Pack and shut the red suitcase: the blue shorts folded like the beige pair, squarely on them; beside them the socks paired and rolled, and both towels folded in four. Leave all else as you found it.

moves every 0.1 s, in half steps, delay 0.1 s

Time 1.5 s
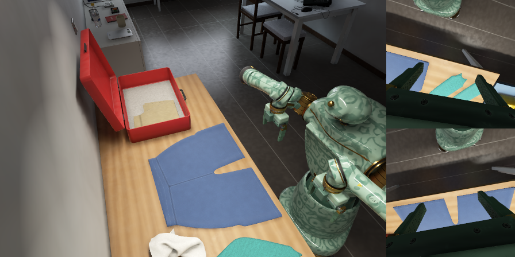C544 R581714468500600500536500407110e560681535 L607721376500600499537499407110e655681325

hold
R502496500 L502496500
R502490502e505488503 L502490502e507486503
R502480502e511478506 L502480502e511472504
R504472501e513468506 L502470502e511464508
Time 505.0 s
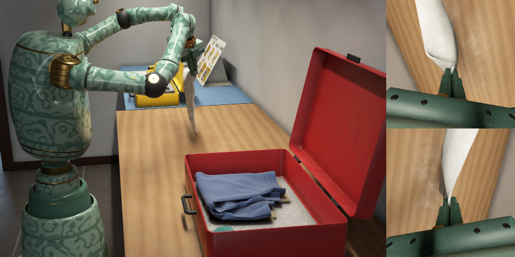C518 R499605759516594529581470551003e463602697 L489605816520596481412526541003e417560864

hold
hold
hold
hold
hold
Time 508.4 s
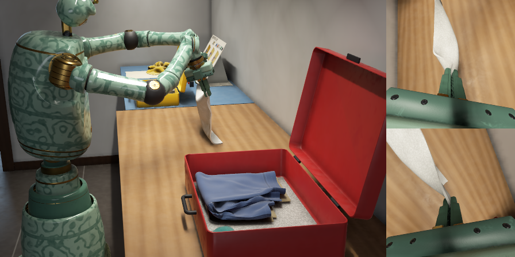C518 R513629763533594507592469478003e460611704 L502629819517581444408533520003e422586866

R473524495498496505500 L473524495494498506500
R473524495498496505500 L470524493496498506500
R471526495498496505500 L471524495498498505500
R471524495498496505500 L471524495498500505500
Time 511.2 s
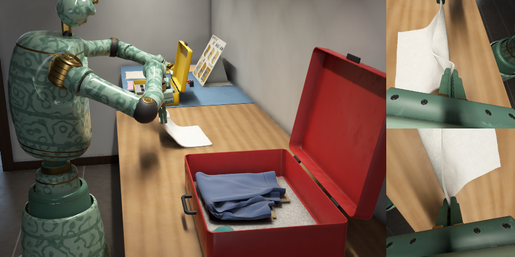C518 R468654753514599503599486502003e455621683 L457653810501576435402514514003e399597886

R524500509 L523500511496500501500
R529500511 L528500514496498501500
R527498512501498497500 L530498513496498499500
R527498512 L530498513496498499500
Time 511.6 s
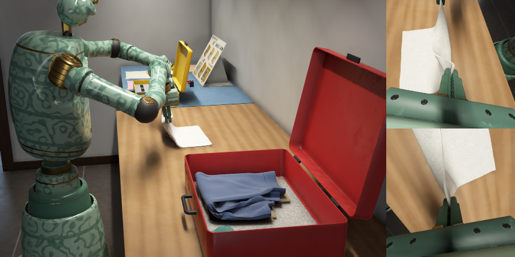C518 R473654755514599503599486502003e456621685 L462654812501575433402513513003e400598885

R529500511 L528498514496498499500
R529500511 L528500514496498499500
R529500509499500498500 L530500513496496499500
R526506508501502497500 L527506510
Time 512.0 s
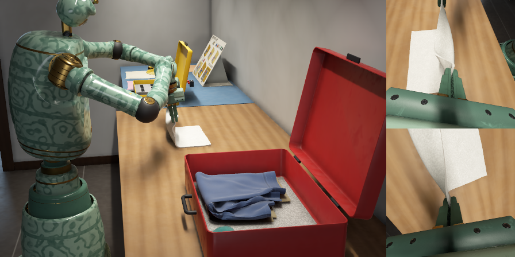C518 R480654758515599503599485503003e456622689 L469654815502572431402514512003e403600883

R525512506501502497500 L525514506497498499500
R523516505501502497500 L525518504
R523516505501502497500 L525516504499498498500
R523516505501502497500e491522516 L523516505499496498500
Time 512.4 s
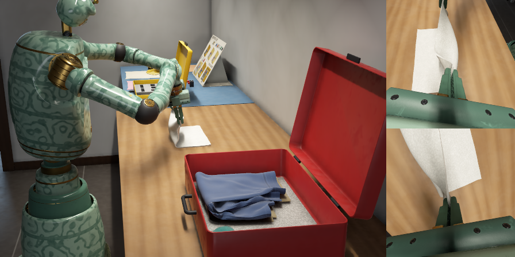C518 R485657759516599503599484501003e455625692 L474657817503571429402515510003e406602881

R523516505501502497500 L523516505
R523516505501502497500 L523516505497498499500
R525516504501504497500 L525516504497498499500
R525516504 L525518504e513524483
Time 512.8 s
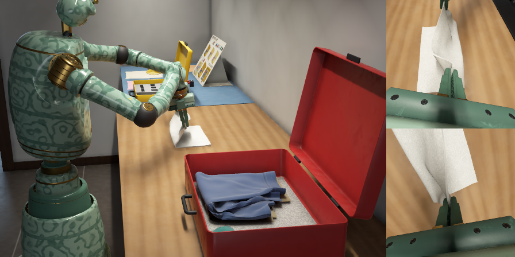C518 R491661760517598504598483499003e453629695 L479660818505570428402516509003e409605878

R523516505501502497500 L525518504497498499500
R523518505501502496500 L525520504499498498500
R525518504501504496500 L525520504e513524476
R525520504501504496500 L525520504501498497500e514528474
